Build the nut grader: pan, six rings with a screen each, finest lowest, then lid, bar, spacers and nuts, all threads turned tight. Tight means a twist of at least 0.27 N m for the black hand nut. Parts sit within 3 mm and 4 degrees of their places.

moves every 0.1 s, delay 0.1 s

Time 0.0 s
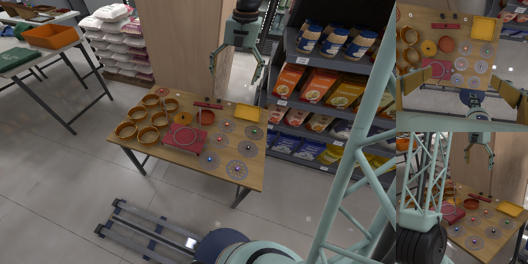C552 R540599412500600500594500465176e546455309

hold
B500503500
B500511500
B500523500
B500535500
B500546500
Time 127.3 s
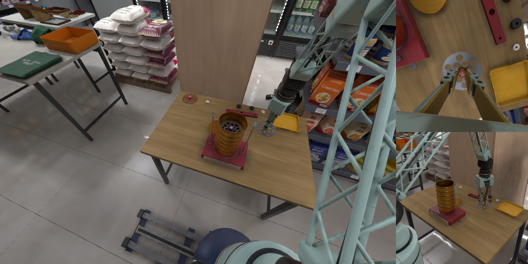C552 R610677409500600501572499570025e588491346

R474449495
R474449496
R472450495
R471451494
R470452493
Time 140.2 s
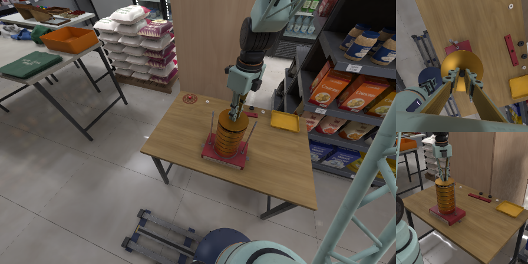C552 R542625378500600500572500570018e547451302

R500507500
R500508500
R500508500
hold
hold
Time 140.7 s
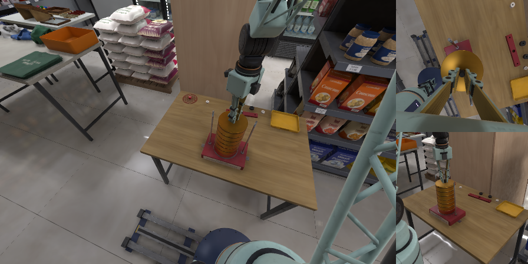C552 R542628378500600500572500570018e547452304

R500501500500500500514
hold
hold
hold
hold
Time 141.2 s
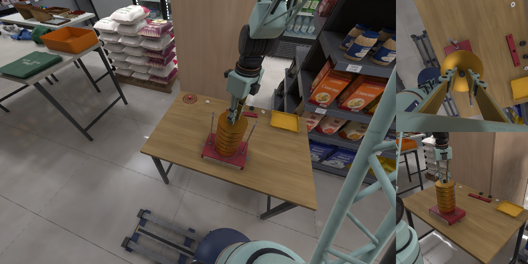C552 R542629378500600500572500570032e547452304

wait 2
R500494500
R500487500
R500476501500499500500
R502469507500498500527
R507469522500497500500
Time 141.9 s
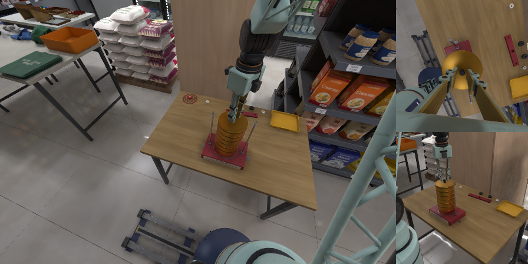C552 R543622379500600500571500570032e547450298

R513478538500497500500
R518497548499496500500
R520514549500495500500
R521527548500495500500
R521532545501494499500
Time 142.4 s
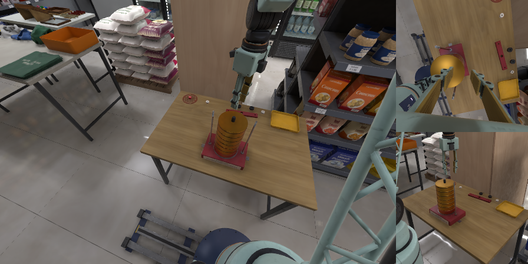C552 R550618398499600499566501575059e551457313

R521536543502493499500
R520538540502492499500
R521539539503492499500
R521541539503492499500
R520541537503491500500
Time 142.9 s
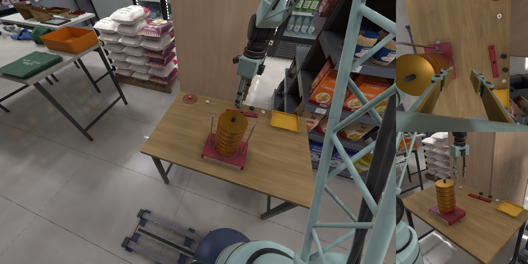C552 R560634417500600498557502582059e556471331

R520542537502491500500
R520543536502491499500
R519543536502491499500
R520543535503491499500
R521544535503492499500
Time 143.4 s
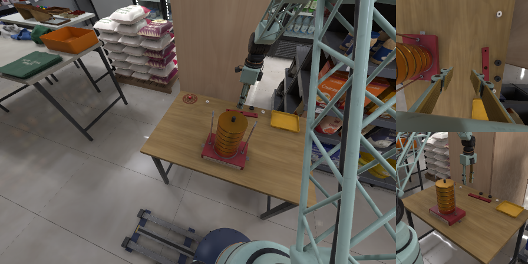C552 R570657438499600497541503591059e563495355

R520544534503492499500
R519545534503493500500
R519545534503494500500
R519546533503495499500
R517543530503495499500
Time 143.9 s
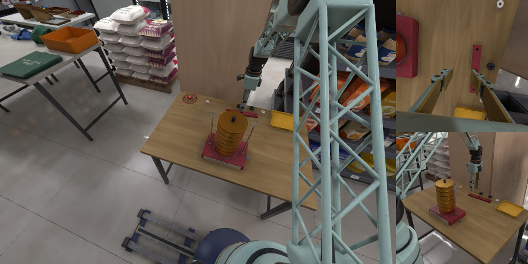C552 R579676453499600498530502595059e569513367

R514540526502496499500
R512534520502496499500
R509528515503497499500
R506519509
R503512505
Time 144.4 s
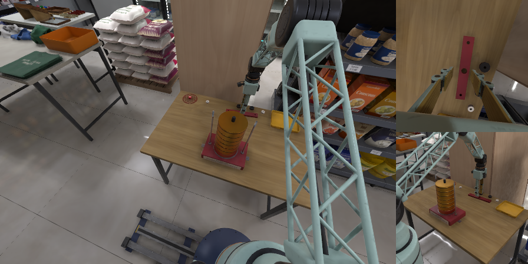C552 R586696465500600498523502597059e573535378

R501508502
R500503500501500500500
hold
hold
R500504500
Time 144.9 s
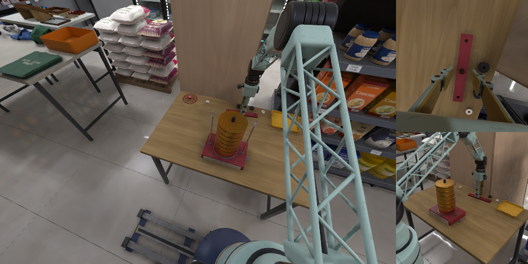C552 R587698466500600500523500597059e573536378

R500508500
R500512500
R500513500
R500511500
R500508499
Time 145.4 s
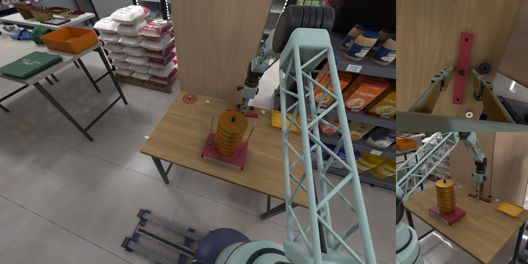C552 R587702466500600500523500597059e574539379

R500504499
hold
hold
R500500500500500500477
hold
hold
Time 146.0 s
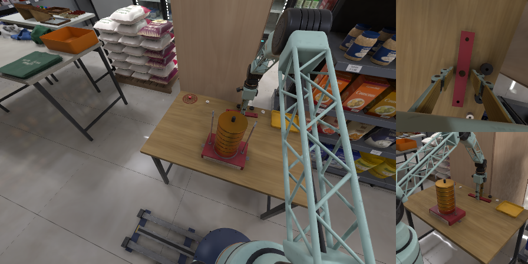C552 R587704466500600500523500597058e574540380

hold
hold
hold
hold
R500500501500500500496
hold
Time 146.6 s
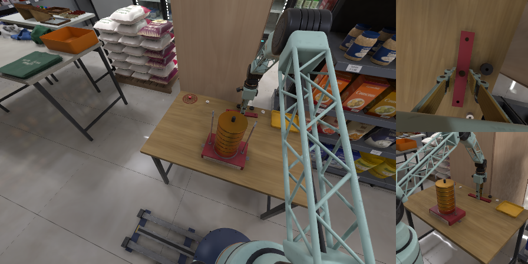C552 R587704466500600500523500597039e574540380

hold
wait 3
R500495499
R499488497
R495477489
R491469481500501500500
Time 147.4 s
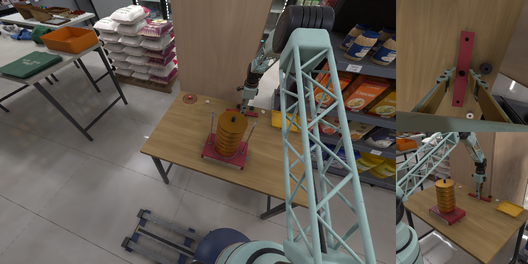C552 R586700464500600500523500597039e573536378

R487460473
R484456467
R482455464498501500500
R482455464
R482456463497501501500
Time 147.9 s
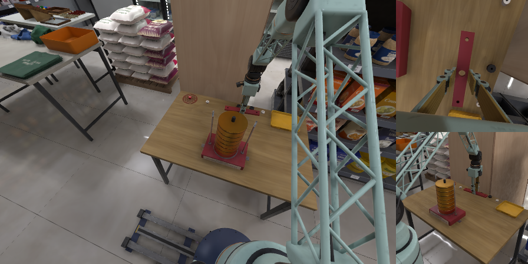C552 R578679448501600503525497597039e567509365

R482456464496501501500
R482455463497502501500
R482456464497502501500
R482455464497502501500
R482455465497502500500
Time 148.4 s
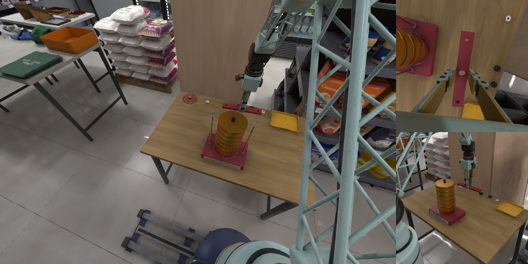C552 R570659432500600503527497596039e563490351

R482455465497502500500
R482455465
R482455465498501501500
R482455465498502501500
R482457464
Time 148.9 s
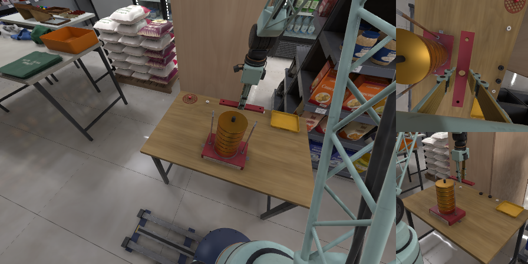C552 R560634412501600502531498595039e555466326

R480459462497502501500
R478463458
R478468456498501500500
R478476456
R478484458498501501500
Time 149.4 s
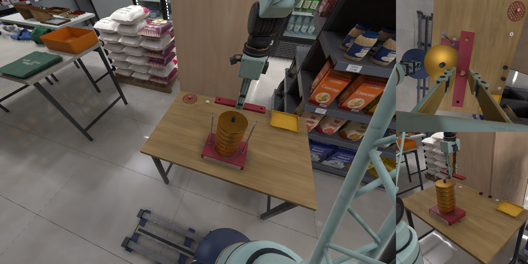C552 R550618393501600502533498594039e551454307

R482494465
R486502473
R492507484
R496508492
hold
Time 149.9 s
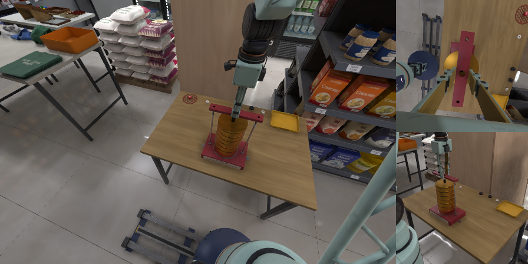C552 R543617379500600501534499594039e547448295

hold
hold
hold
R499500500
R499502500
R500504500
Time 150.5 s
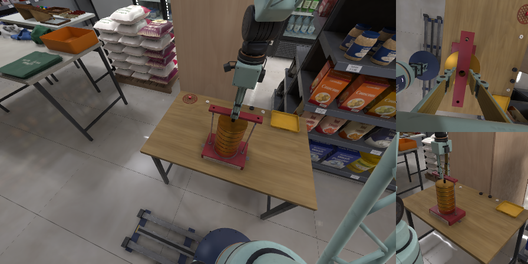C552 R542618378500600500534500594039e547448296

R500505500
R500504500
R500504500
R500503500
R500503500
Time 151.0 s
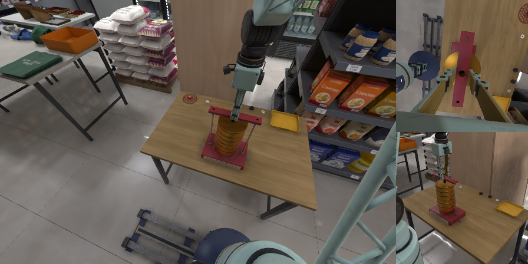C552 R542620378500600500534500594039e547449298

R500503500
R500504500
R500505500
R500505500
R500505500
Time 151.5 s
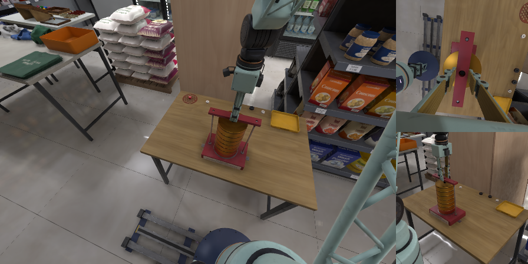C552 R542623378500600500534500594039e547450300

R500504500
R500504500
R500504500
R500505500
R500505500
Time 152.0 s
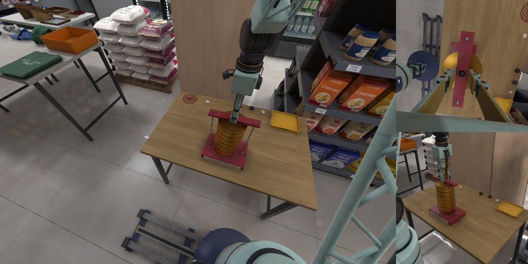C552 R542625378500600500534500594039e547451301

R500505500
R500504500
R500504500
R500504500
R500504499
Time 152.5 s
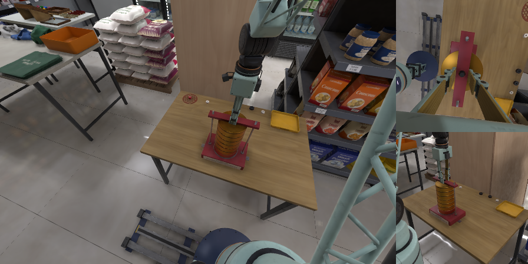C552 R542628378500600500534500594039e547452304

hold
hold
hold
hold
hold
R500501500500501500500
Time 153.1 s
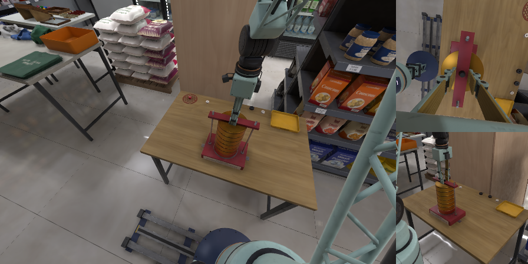C552 R542629378500600500534500594039e547452304

hold
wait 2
R500501500500500500510
hold
hold
R500500500
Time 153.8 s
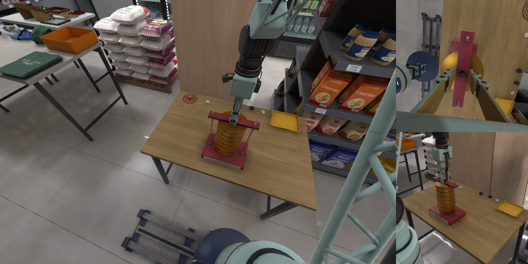C552 R542629378500600500534500594047e547452304

hold
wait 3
R500495500
R500488500
R500475500
R503467503500500500493
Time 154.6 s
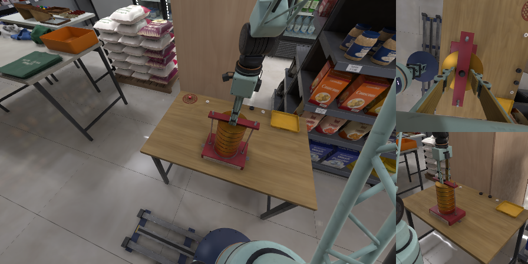C552 R542626378500600500534500594049e547450300

R514466515
R526474528
R535492537
R537508539
R537522539
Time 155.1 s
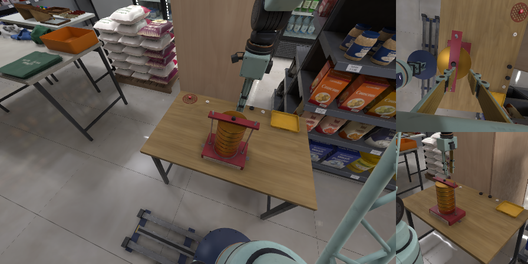C552 R553614389499600500534500594042e553452303

R536529537
R534533536
R534534535
R533535534
R533535534502500498500
